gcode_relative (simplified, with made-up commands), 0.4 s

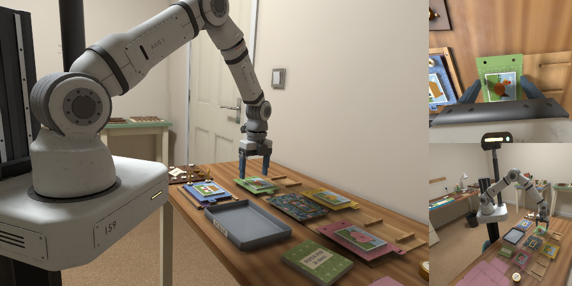R 319 529 53, 0 1 -100, 68 74 1, 88. Base. Camera 477 -403 363, -31 93 -22, 94 32 4

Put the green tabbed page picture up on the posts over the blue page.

G91 G1 X0.5 Y0.5 Z-16.5
